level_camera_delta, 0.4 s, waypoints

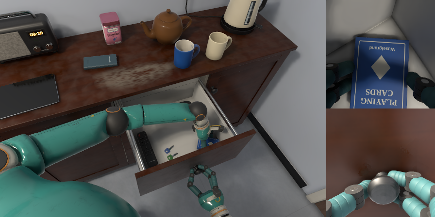R 155 778 260, -37 11 92, 93 0 37, 13, tips 0 -16 144, 12 16 144, -12 11 147. L 229 840 405, 35 93 -10, -24 -1 -97, 60, tips 0 38 145, 12 -39 147, -12 -39 146. Camera 862, 3 82 57, 100 -4 0

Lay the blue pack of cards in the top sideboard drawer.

R500500500499500500487t500515493i500493498m500484493 L500496500500500500505t500503500i500497500m500497500
